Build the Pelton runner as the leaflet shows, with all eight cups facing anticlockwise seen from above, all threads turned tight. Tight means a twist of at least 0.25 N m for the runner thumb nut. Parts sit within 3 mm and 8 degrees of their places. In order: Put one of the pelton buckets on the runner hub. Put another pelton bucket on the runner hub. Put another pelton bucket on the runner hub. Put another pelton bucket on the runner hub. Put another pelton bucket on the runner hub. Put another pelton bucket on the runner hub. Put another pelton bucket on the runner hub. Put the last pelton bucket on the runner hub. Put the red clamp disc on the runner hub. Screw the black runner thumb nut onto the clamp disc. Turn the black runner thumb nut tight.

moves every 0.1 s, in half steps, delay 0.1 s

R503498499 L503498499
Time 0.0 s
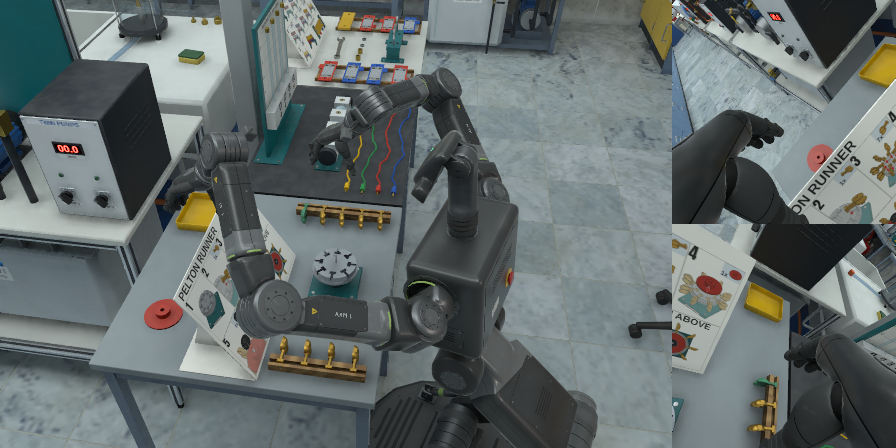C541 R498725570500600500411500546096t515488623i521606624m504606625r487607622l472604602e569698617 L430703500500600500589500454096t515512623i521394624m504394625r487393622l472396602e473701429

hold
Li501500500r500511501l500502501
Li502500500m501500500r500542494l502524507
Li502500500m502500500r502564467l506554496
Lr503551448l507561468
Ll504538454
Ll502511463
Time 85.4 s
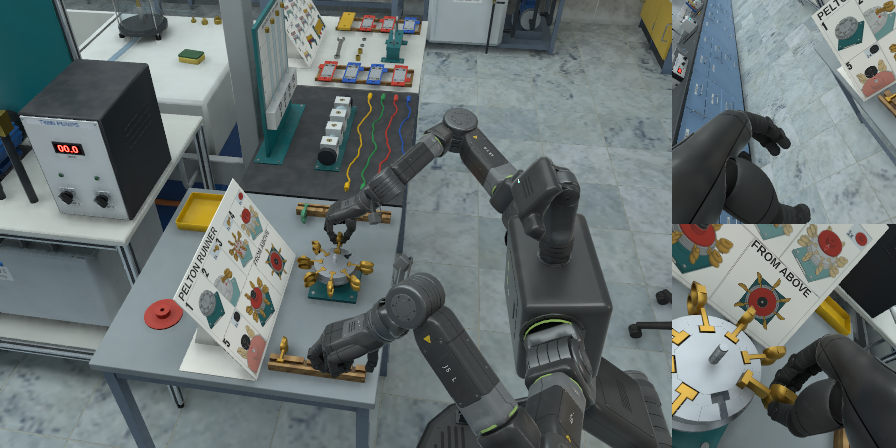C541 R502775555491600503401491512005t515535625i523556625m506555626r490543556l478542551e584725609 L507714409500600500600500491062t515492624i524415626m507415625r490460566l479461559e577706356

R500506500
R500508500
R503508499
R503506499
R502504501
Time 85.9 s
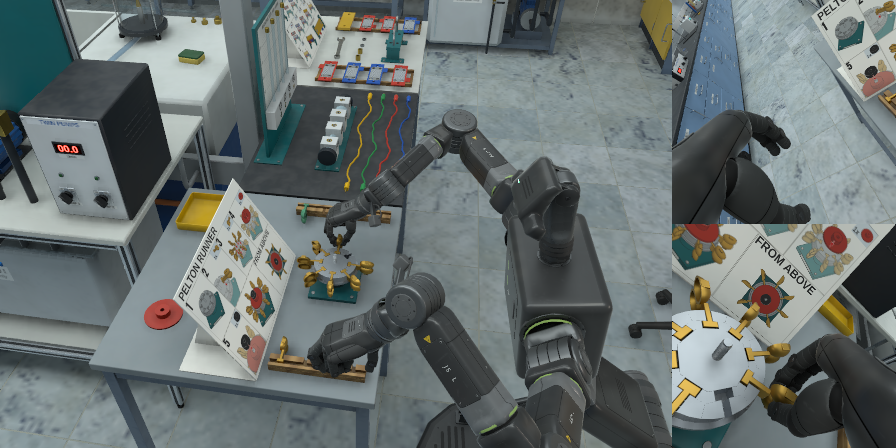C541 R502778555491600503401491511005t515535625i523556625m506555626r490543556l478542551e584726609 L507714409500600500600500491062t515492624i524415626m507415625r490460566l479461559e577706356

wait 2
Rt500513496i499495498m500491495
Rt500505498i500498499m500496498
Rt500499500i500501500m499500500
R503492499t500499500i500501500m499501500
R503470499t500499500i500502500m500502500
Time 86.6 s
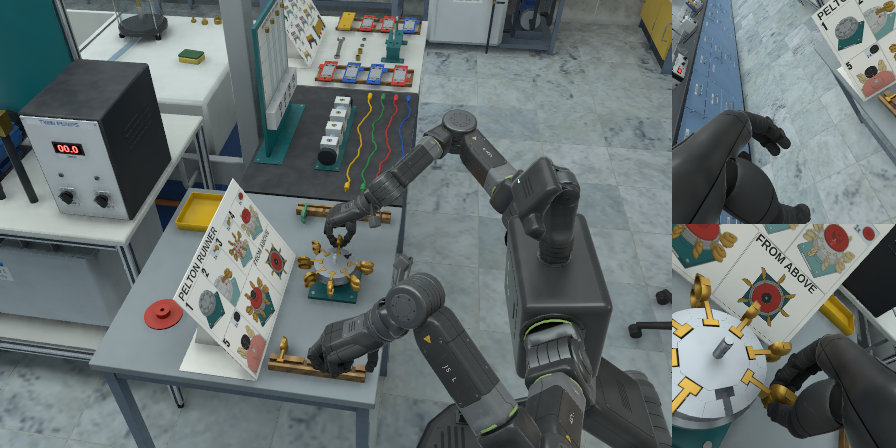C541 R502778555491600503401491511008t515534625i523557625m506556626r490543556l478542551e584726609 L507714409500600500600500491062t515492624i524415626m507415625r490460566l479461559e577706356

R500446496t500498500i500502500m500502500
R491432477t500496500i500504500m500505500
R480434454t500492499i500509500m500510499r500500503l500500503e458458469
R468456425499500497500t500488499i500514500m500515499r500499504l501498505e434454451
R458478402498502496500t500489500i500513500m500514500r500498507l501497506e416462434
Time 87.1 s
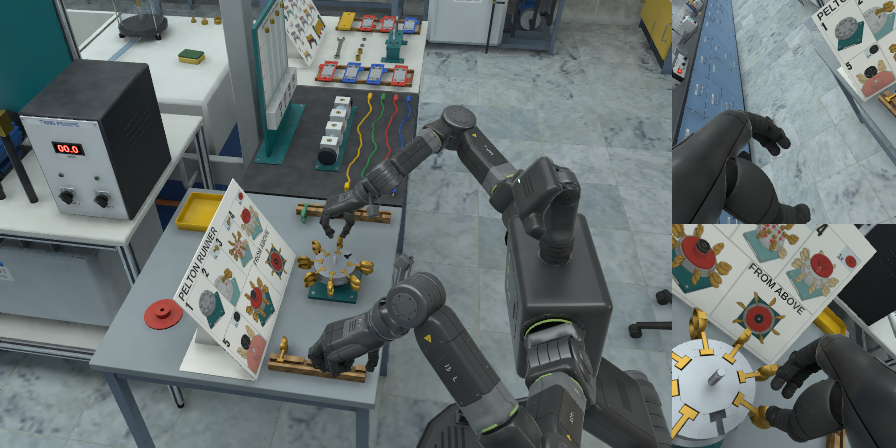C541 R499765550491600503401491511018t515529625i523562626m506562626r490543557l478542551e580720606 L507714409500600500600500491062t515492624i524415626m507415625r490460566l479461559e577706356

R453494392498502496500t500493500l500498503e409472420
R451498388499502497500r500500503l500500502e411480412
R452500389499502497500r500500502l500500502e417486404
R453500392498502499500r500500502e428488401
R456506391497502498500
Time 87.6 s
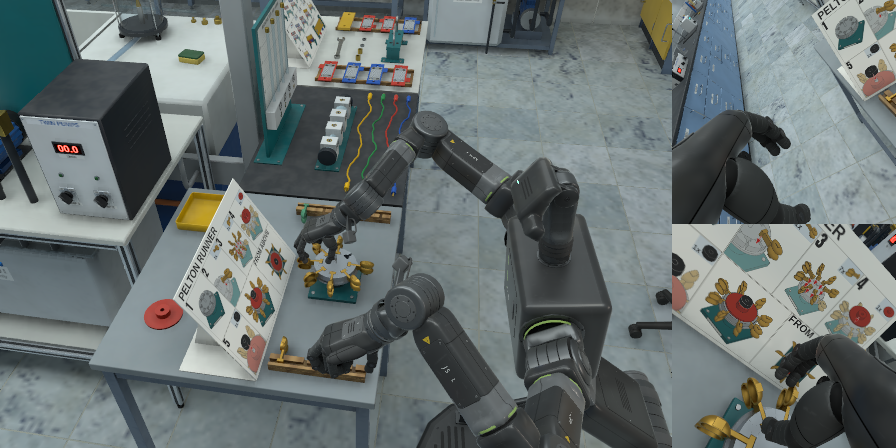C541 R485763518496600502401495513042t515518625i523575626m506576626r490541564l478540558e553712578 L507714409500600500600500491062t515492624i524415626m507415625r490460566l479461559e577706356

R456516391497502498500r500499501l501500501
R454524394499502497500r500499501
R453532396499502497500e457520389
R459540405498502499500e465528395
R464546420497502501500e472538406
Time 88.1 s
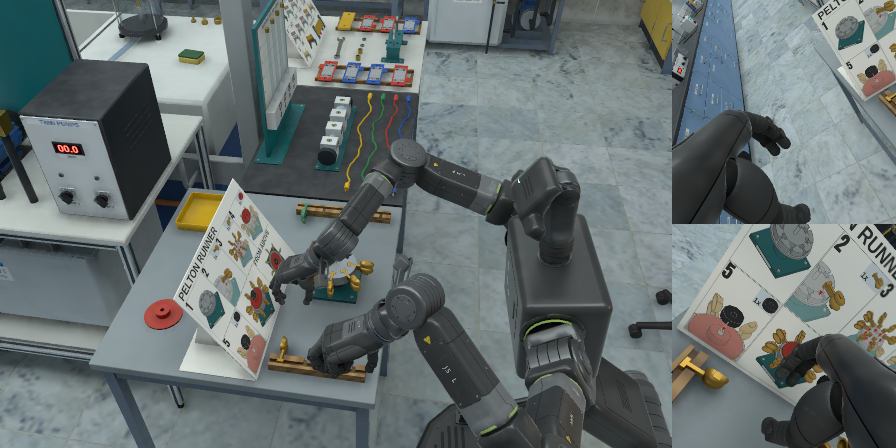C541 R473770488500600501401499515042t515518625i523575626m506576626r490540566l479540559e540717549 L507714409500600500600500491062t515492624i524415626m507415625r490460566l479461559e577706356

R477548447497502501500e483534434
R491542477
R498526496
R500512500
hold
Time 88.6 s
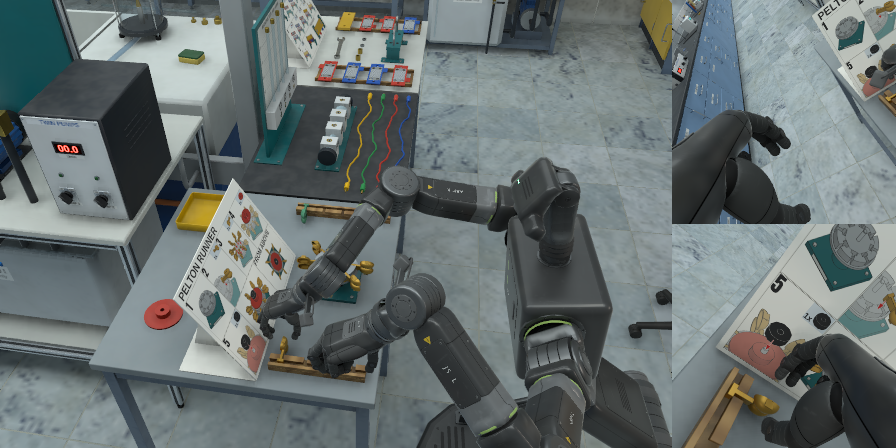C541 R469780478500600500401500516042t515518625i523575626m506576626r490540566l479540559e538723540 L507714409500600500600500491062t515492624i524415626m507415625r490460566l479461559e577705356

hold
hold
hold
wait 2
R502498504
R503496507
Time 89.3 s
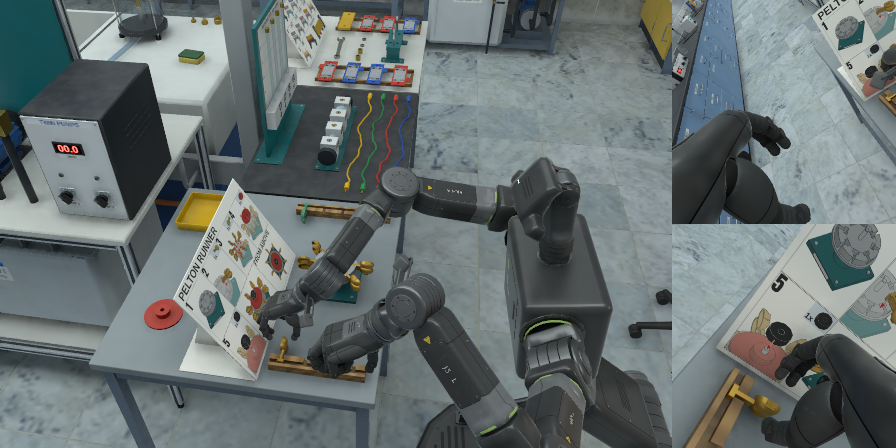C541 R468780478500600500401500516042t515518625i523575626m506576626r490540566l479540559e538723540 L507714409500600500600500491062t515492624i524415626m507415625r490460566l479461559e577705356

hold
hold
R503498499
hold
R502510501t500505500i500495500m500495500
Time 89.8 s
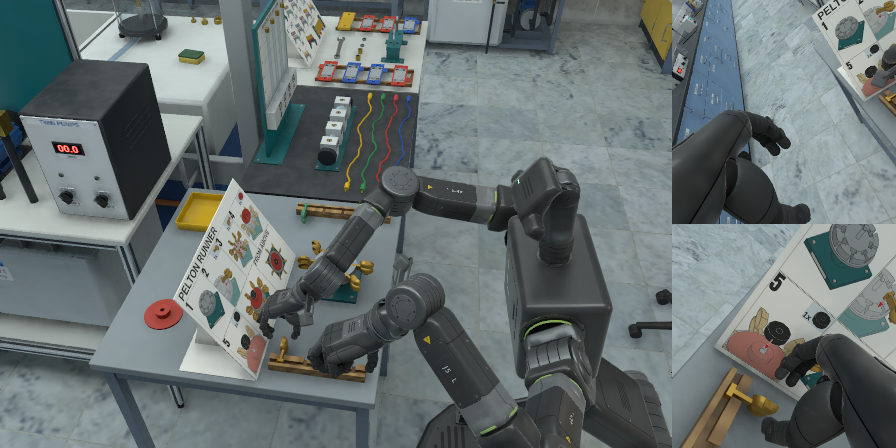C541 R468780478500600500401500516042t515518625i523575626m506576626r490540566l479540559e538723540 L507714409500600500600500491062t515492624i524415626m507415625r490460566l479461559e577705356

R502532504500498500500
R502548504t500505500i500495500m500494500
R502550504t500505500i500494500m500494500
R502536501t500504500i500495500m500494500
R502516501500500500500t500505500i500494500m500494500
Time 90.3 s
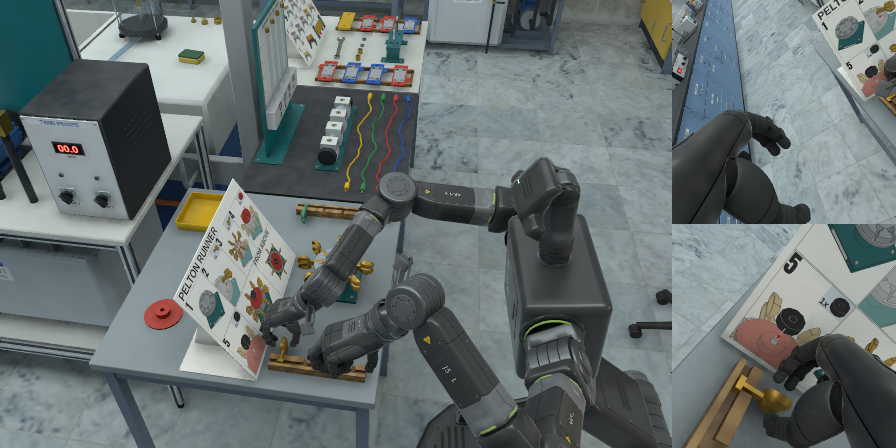C541 R468790478500600500401500515028t515525625i523568626m506568626r490540566l479540559e537729541 L507714409500600500600500491062t515492624i524415626m507415625r490460566l479461559e577705356

Rt500505500i500494500m500494500
Rt500505500i500494500m500494500
Rt499505500i500494500m500494500
Rt499505500i500494500m500494500
Rt500505500i500494500m500494500
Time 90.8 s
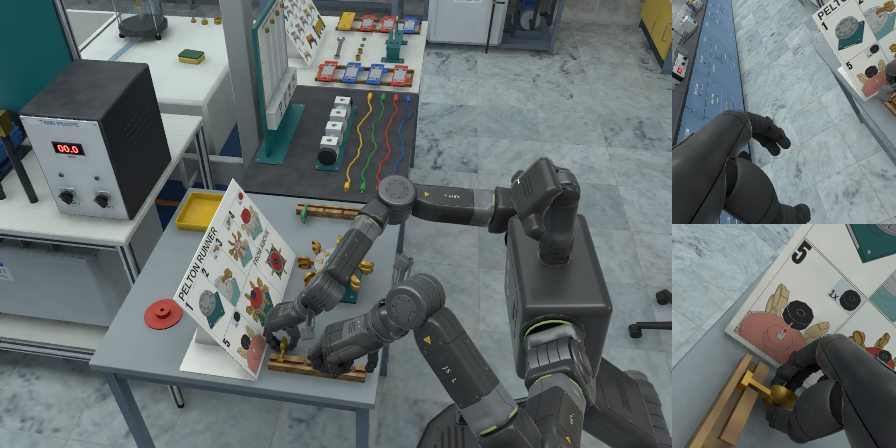C541 R468792478500600500401500515014t515531625i523560626m506559626r490540566l479540559e537729540 L507714409500600500600500491062t515492624i524415626m507415625r490460566l479461559e577705356

Rt500505500i500494500m500494500
Rt500504499i500498499m500498499
Rt501510497i499496498m500496497r500500499l500500499
Rt501515495i498494497m500494496r500500497l500500497
Rt501515495i498493497m500493496
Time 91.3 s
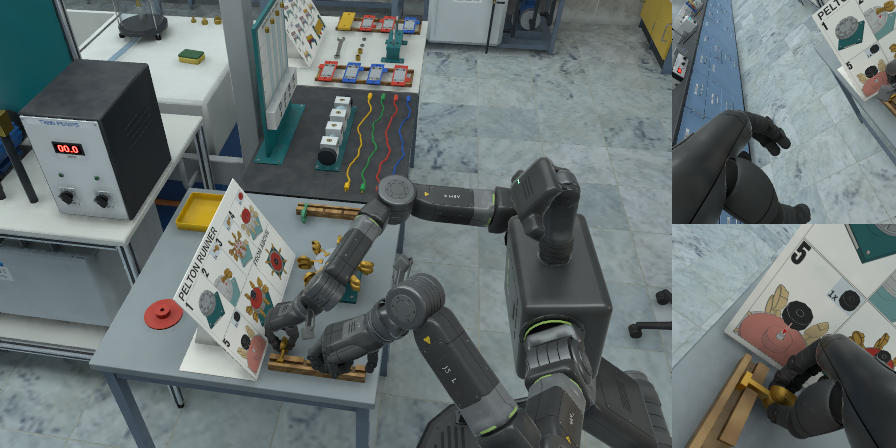C541 R468792478500600500401500515007t515534625i524556626m506556626r490540566l479540559e537729540 L507714409500600500600500491062t515492624i524415626m507415625r490460566l479461559e577705356

Rt501515495i498491497m499492496r500500497
Rr500500497l501500498
Rl501501498
Rt502515495r500500497l500501498
Rr500500497l500500498
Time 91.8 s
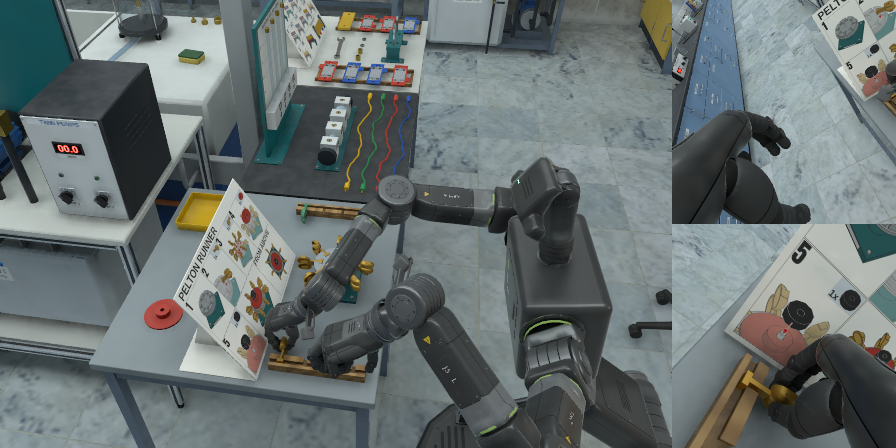C541 R468792478500600500401500515005t515535624i523555626m506555626r490540561l479540555e537729540 L507714409500600500600500491062t515492624i524415626m507415625r490460566l479461559e577705356

R503482502
R503454502r500501498l500501498e504472500
R510430514500504500500e508456510
R525416535500512500500e512448529
R542414557501520503500r499501499l500501499e520442551
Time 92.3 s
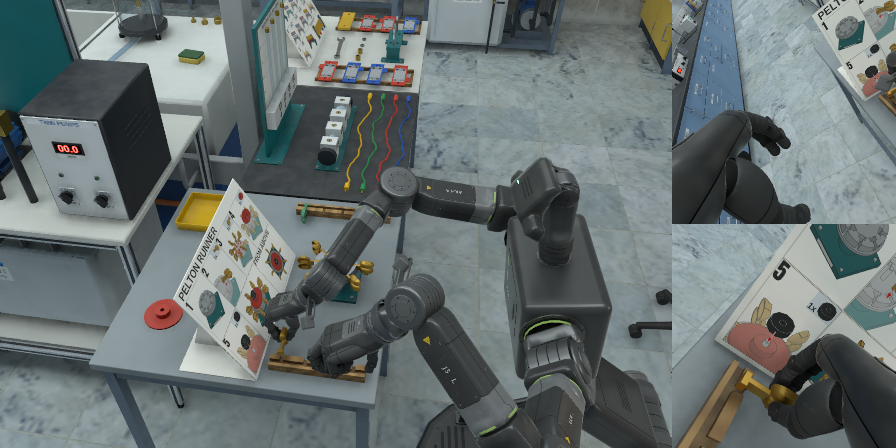C541 R470781480500600500402500518005t515535624i523556626m506555626r491541558l479541552e538724542 L507714409500600500600500491062t515492624i524415626m507415625r490460566l479461559e577705356

R553418577501526503500
R561428587501530503500
R567438595501532503500r500501499l500500499
R571454600501532503500e541462576
R573470604501532503500e546470580
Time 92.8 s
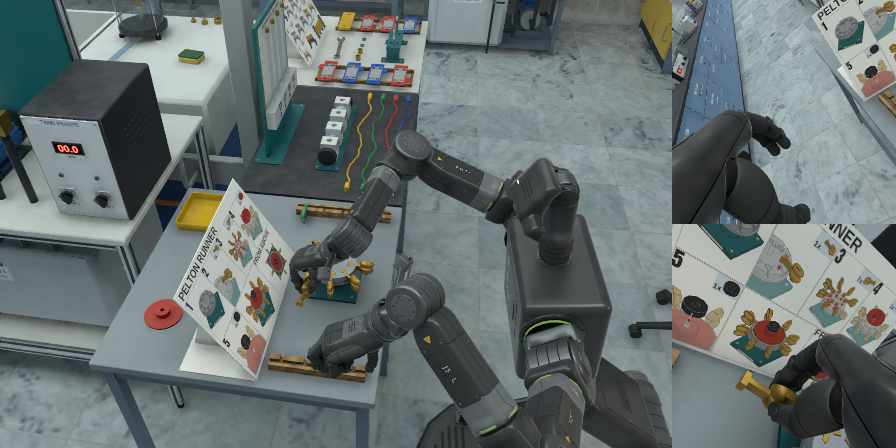C541 R486762505496600501411496545005t515535624i523556626m506555626r490542556l478542551e547708564 L507714409500600500600500491062t515492624i524415626m507415625r490460566l479461559e577706356

R574484607501534503500e547482578
R574494607502534501500e549492576
R575498610502532501500e553500577
R576498611502532501500e560502577
R572512603502530501500e557510570
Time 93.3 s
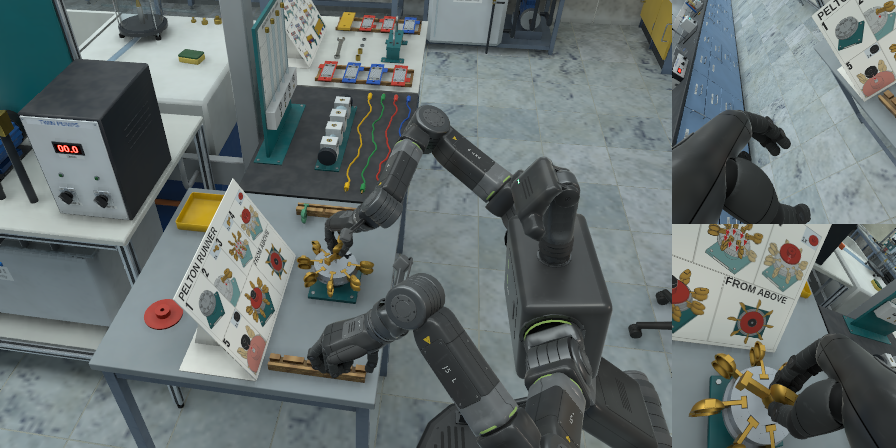C541 R503760530493600503426493567005t515535624i523556626m506555626r490542556l478542551e558706582 L507714409500600500600500491062t515492624i524415626m507415625r490460566l479461559e577706356

R563532588502526501500
R544546561502518501500
R523552531502510501500
R508540510
R503522502
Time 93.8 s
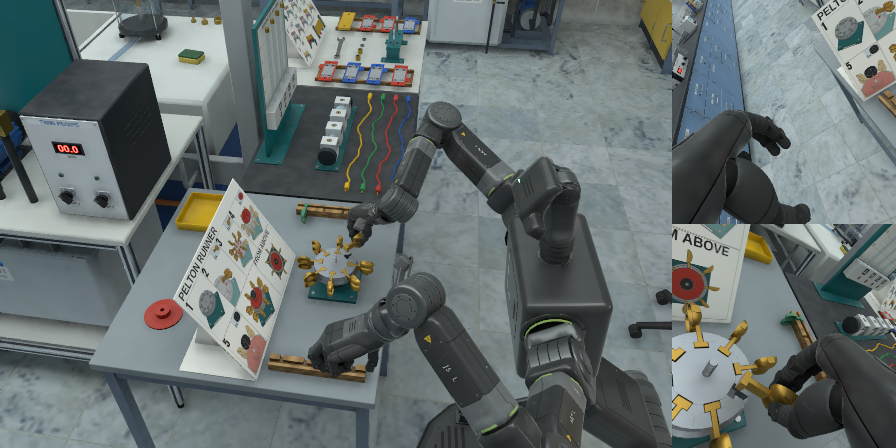C541 R515770547492600505438491578005t515535624i523556626m506555626r490542556l478542551e568712595 L507714409500600500600500491062t515492624i524415626m507415625r490460566l479461559e577706356

hold
hold
R502498501
hold
hold
Rt501514495r500501500
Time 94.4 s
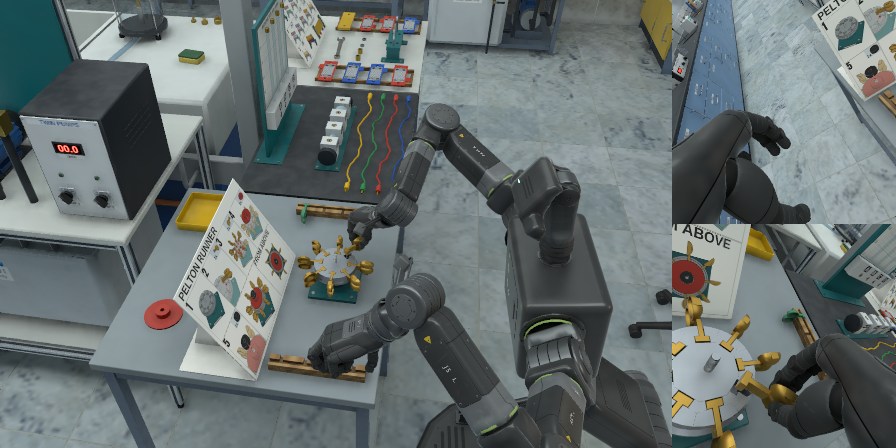C541 R515772547492600505438491578005t515535624i523556626m506555626r490542556l478542551e568713595 L507714409500600500600500491062t515492624i524415626m507415625r490460566l479461559e577706356

hold
R503498499
hold
R503498499
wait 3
R502502501501504498500
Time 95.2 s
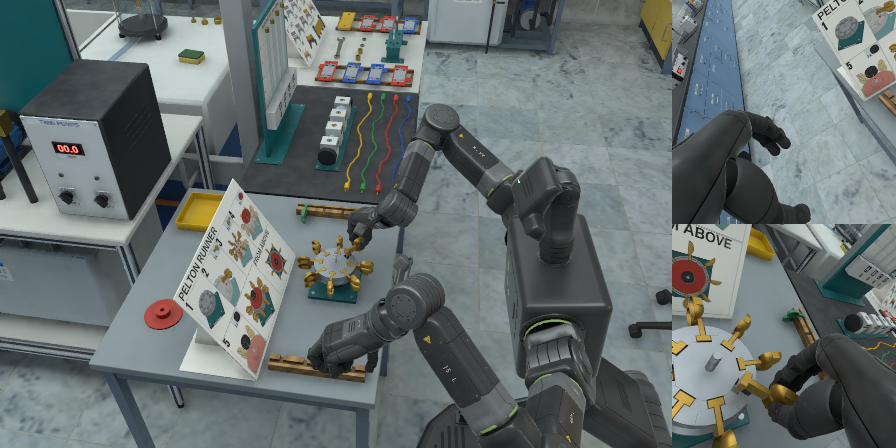C541 R515772547492600505438491578005t515535624i523555626m506555626r490543556l478542551e568713595 L507714409500600500600500491062t515492624i524415626m507415625r490460566l479461559e577706356

R502506501501506498500
R502508501501506498500
R502504501
R502502501
R502502501
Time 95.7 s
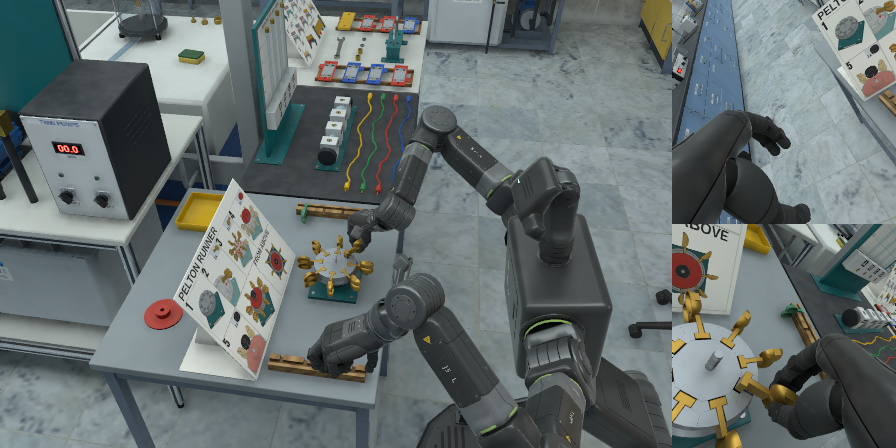C541 R515774547494600506441491581005t515535624i523555626m506555626r490543556l478542551e566714594 L507714409500600500600500491062t515492624i524415626m507415625r490460566l479461559e577706356

R502504501
R502506501
hold
R503502499
hold
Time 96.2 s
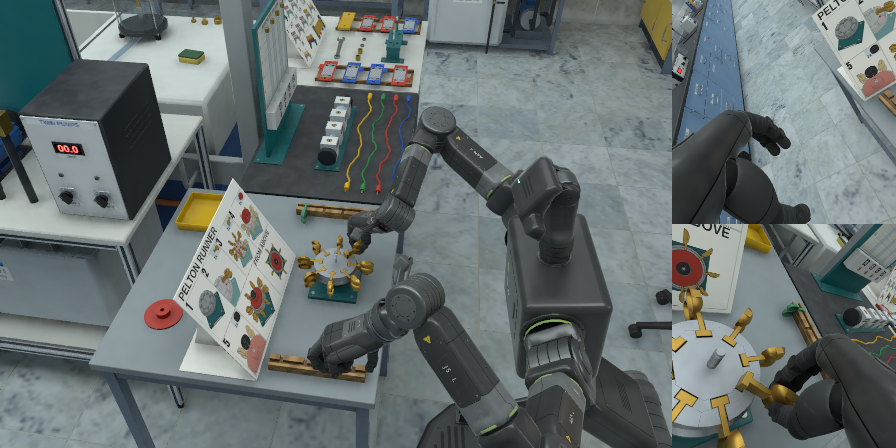C541 R515775547494600506441491580005t514535624i523555626m506555626r490543556l478542551e565715594 L507714409500600500600500491062t515492624i524415626m507415625r490460566l479461559e577706356

hold
R502498501
hold
R503498502500498500500
hold
R504500500
hold
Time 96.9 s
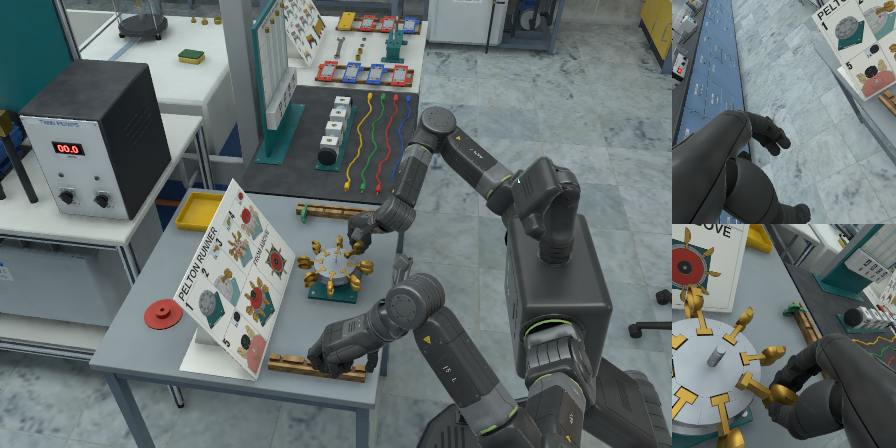C541 R515775547494600506441491580005t514535624i523555626m506555626r490543556l478542551e566715594 L507714409500600500600500491062t515492624i524415626m507415625r490460566l479461559e577706356

R502500501
hold
hold
hold
R503500499
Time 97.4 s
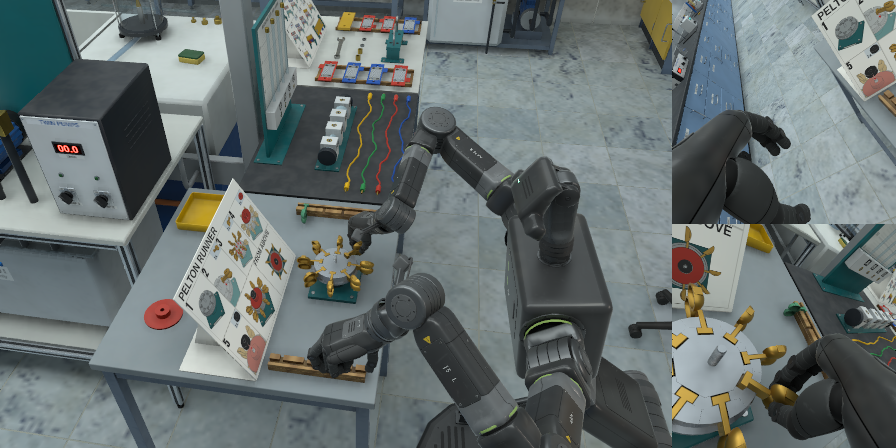C541 R515776547494600506441491580005t515535624i523555626m506555626r490543556l478542551e566715594 L507714409500600500600500491062t515492624i524415626m507415625r490460566l479461559e577706356

R503504499502498501500
R503506502
R503506502
R502506501e500498500
R502506501e498498496
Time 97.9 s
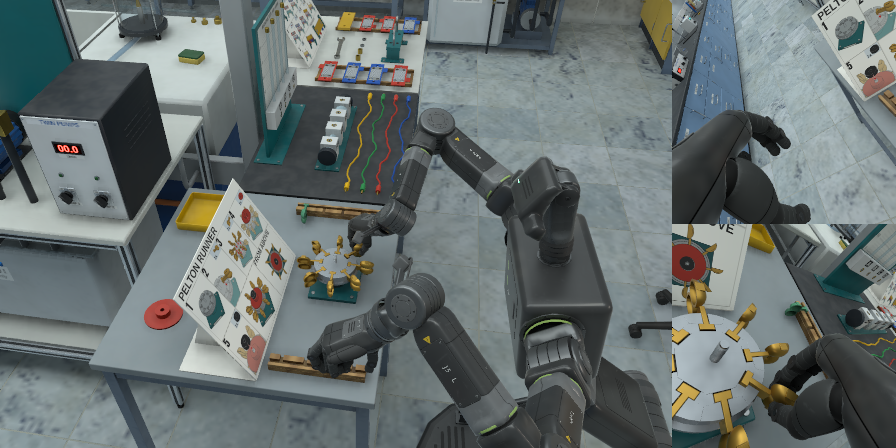C541 R515778547493600507440491579005t515535624i523555626m506555626r490543556l478542551e565716594 L507714409500600500600500491062t515492624i524415626m507415625r490460566l479461559e577706356

R502504501e500498500
hold
hold
hold
Rt500513496m500493497
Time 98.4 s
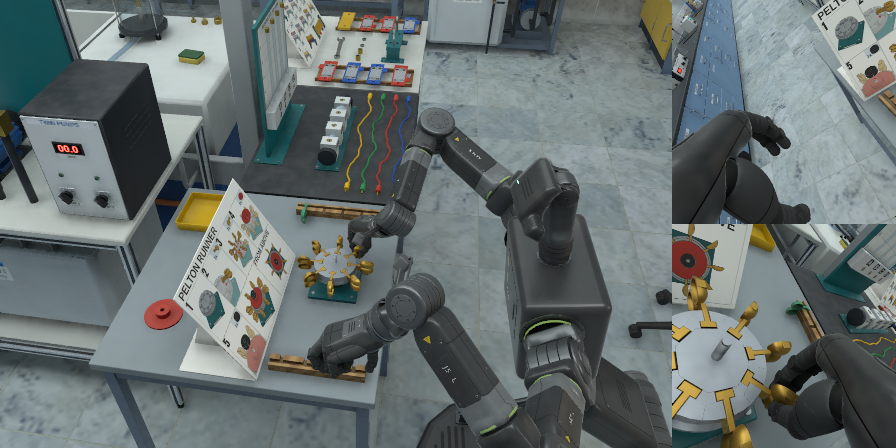C541 R515779547493600507440491579005t515535624i523555626m506555626r490543556l478542551e565715594 L507714409500600500600500491062t515492624i524415626m507415625r490460566l479461559e577706356

Rt500506498i499496498m500497498
R503496499t500499500i500501500m499500500
Rm500501500
R502492501t500499500i500502500m500502500
R503474502t500498500i500502500m500502500
R503450502t500497500i500503500m500503500
R503430507500494500500t500491500i500510500m500509500r500500503l500499501
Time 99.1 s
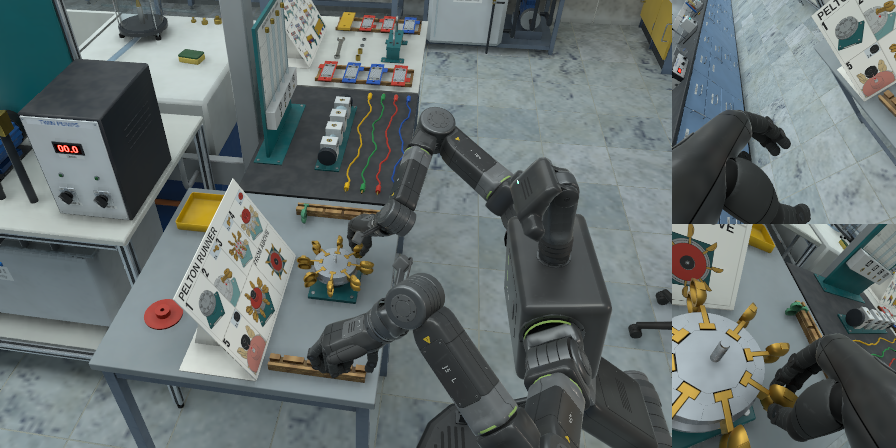C541 R515776547493600507440491579011t515532625i523558626m506558626r490543556l478542551e566714594 L507714409500600500600500491062t515492624i524415626m507415625r490460566l479461559e577706356

R506422513498488499500t500487500i500514500m500514500r500499504l501498505
R510418525497476498500t500487500i500514500m501515500r500496505l500498504e560480536
R512422536498464496500t500493500r500498505l501498506e574490545
R517430544499456494500r500500504e583508553
R518438547499452494500r500501503l501500504e582522550
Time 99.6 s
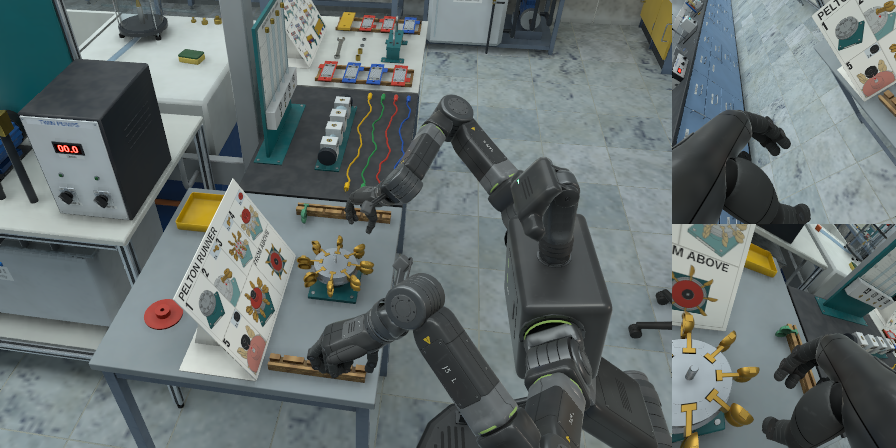C541 R517755553495600504424493565042t515518625i523575626m506575626r490540562l479539557e583710604 L507714409500600500600500491062t515492624i524415626m507415625r490460566l479461559e577706356

R515442547498450496500r500500502l500500502e579528543
R515444547498450496500r500500502
R515446547499452494500r500499501
R514450542499454494500
R511462531499466497500
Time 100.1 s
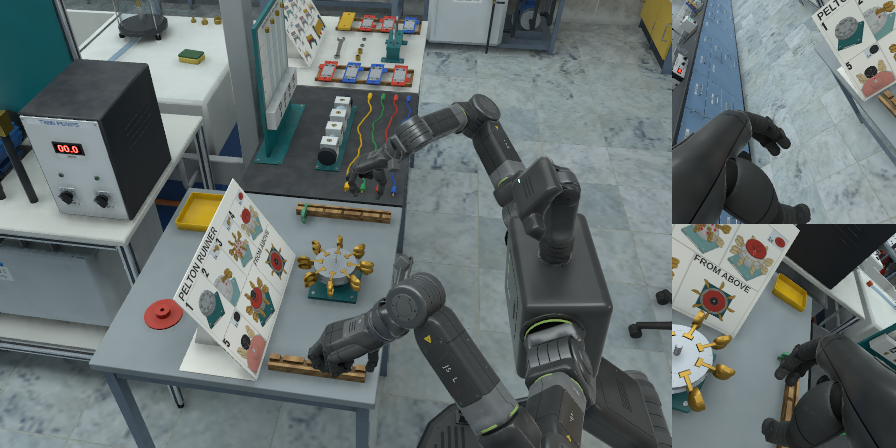C541 R520741564498600501404498529043t515518625i523575626m507576626r490541566l479539559e598716612 L507714409500600500600500491062t515492624i524415626m507415625r490460566l479461559e577706356

R508472521501476498500
R502486511501488498500
R501494506500496500500
hold
hold
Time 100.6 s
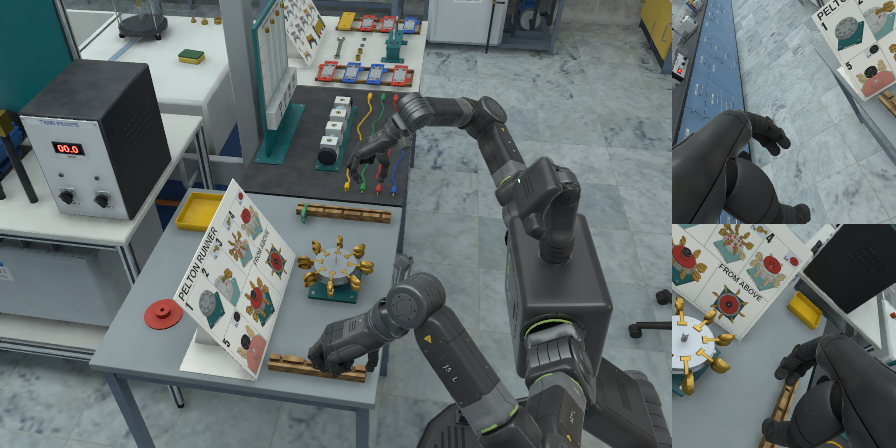C541 R522735570500600500400500510043t515518625i523575626m507576626r490540566l479539559e602719614 L507714409500600500600500491062t515492624i524415626m507415625r490460566l479461559e577706356

R501498498
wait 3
B500501499
B499505495
B499510488
B498516482
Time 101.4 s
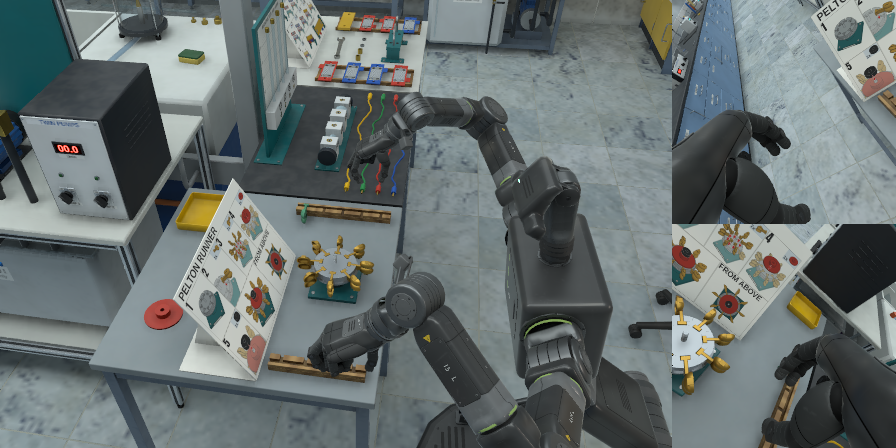C541 R523735570500600500401500510043t515518625i523575626m507576626r490540566l479539559e603719613 L507714410500600500600500490062t515492624i524415626m507415625r490460566l479461559e576706356

B497521476
B497526470
B496532463
B496536459
B496540454
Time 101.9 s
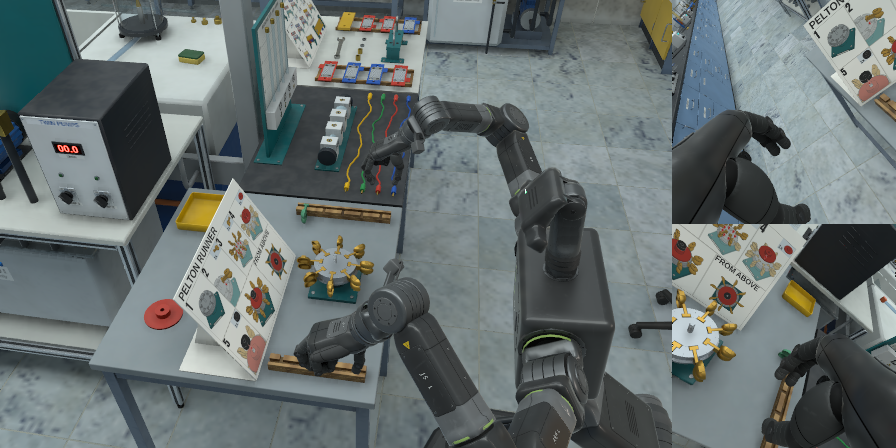C541 R534735566500600500402500522043t515518625i523575626m507576626r490540566l479539559e620719598 L499714409500600500598500479062t515492624i524415626m507415625r490460566l479461559e560706346

B496545449
B495549443
B495553439
B495556436
B495560432
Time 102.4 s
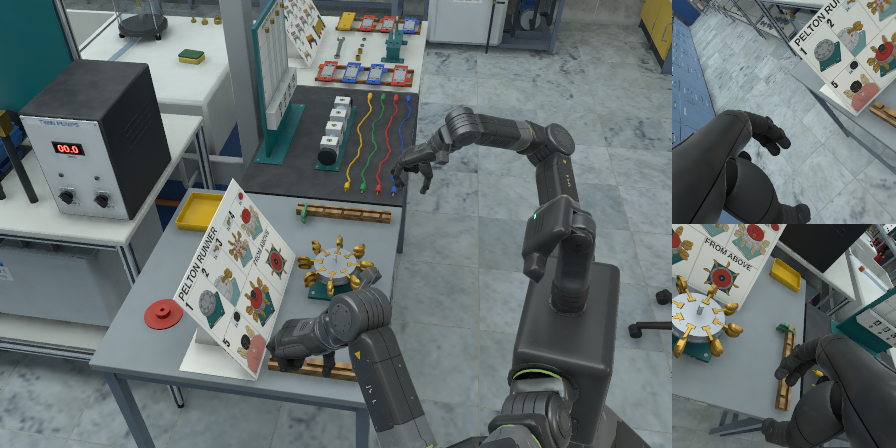C541 R551735558500600500408500540043t515518625i523575626m507576626r490540566l479539559e640719576 L488714410500600500592500461062t515492624i524415626m507415625r490460566l479461559e538706338

B495562428
B495564427
B495567423
B495568422
B495570419
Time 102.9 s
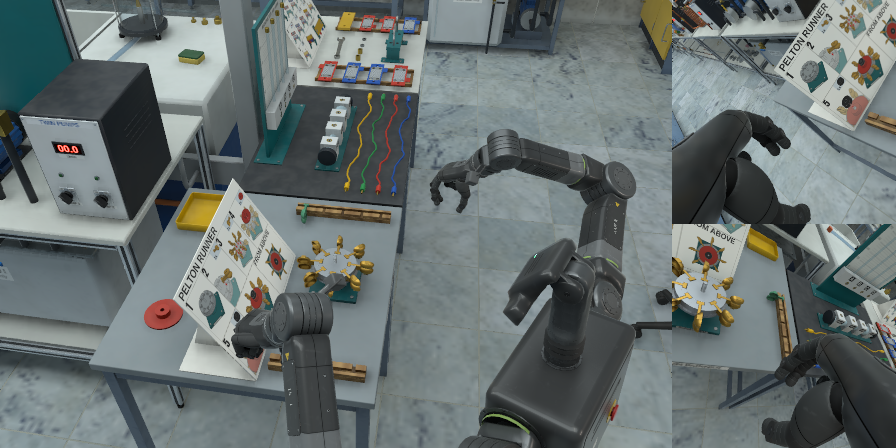C541 R572735540500600500423499563043t515518625i523575626m507576626r490540566l479539559e663719533 L471713415500600500578500437062t515492624i524415626m507415625r490460566l479461559e500706332

B494570420
B494570420
B495571419
B495571419
B495570420
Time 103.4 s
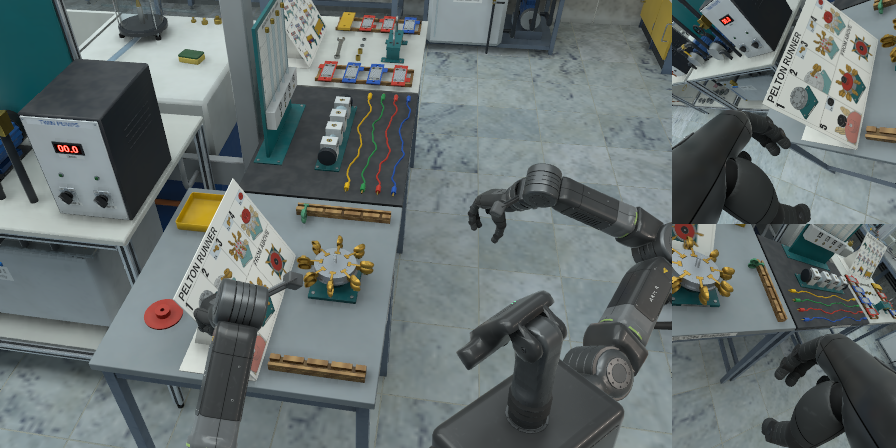C541 R591735511500600500448499586043t515518625i523575626m507576626r490540566l479539559e674719468 L453713427500600500552500415062t515492624i524415626m507415625r490460566l479461559e448706342

B495568422
B495567423
B495565425
B495562429
B495559432
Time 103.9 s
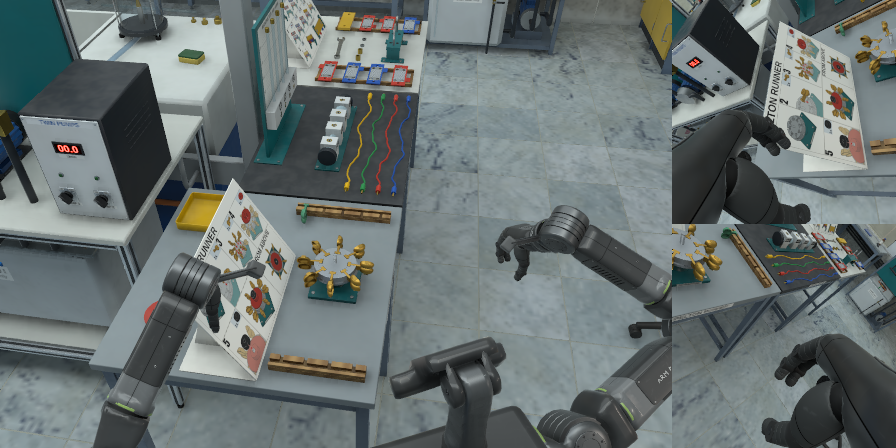C541 R598735485500600501473499596043t515518625i523575626m507576626r490540566l479539559e668719428 L443714441500600500528500404062t515492624i524415626m507415625r490460566l479461559e419706357

B495556435
B495553439
B495549445
B496545449
B496540454
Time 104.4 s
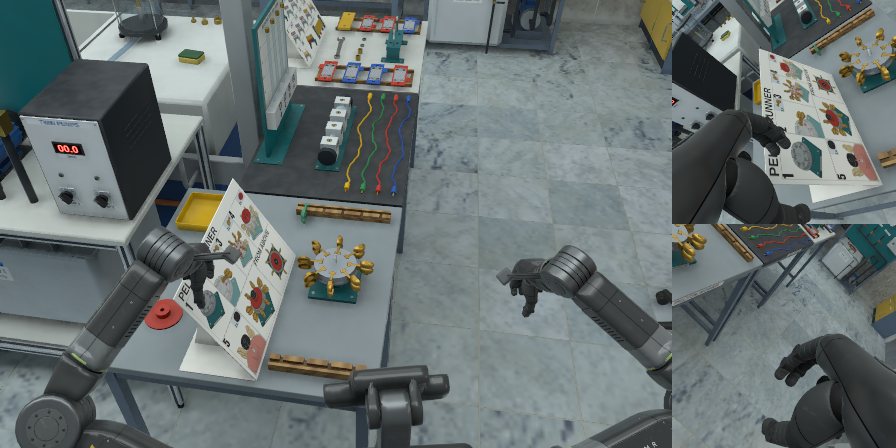C541 R597735459500600501499499600043t515518625i523575626m507576626r490540566l479539559e649719382 L436714457500600500502500400062t515492624i524415626m507415625r490460566l479461559e390706384

B496536458
B497531464
B497526470
B497522475
B498516481
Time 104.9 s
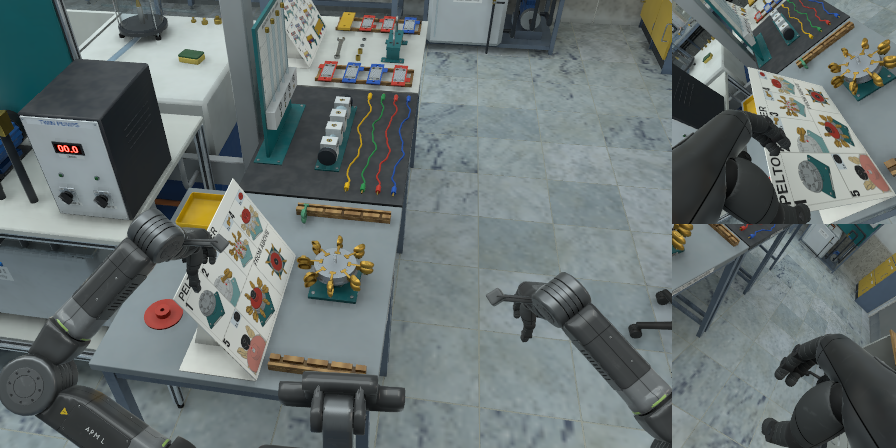C541 R594735446500600500513500599043t515518625i523575626m507576626r490540566l479539559e635719363 L435714466500600500487500401062t515492624i524415626m507415625r490460566l479461559e379706399

B499511487
hold
B499504499
B498510500
B496521500
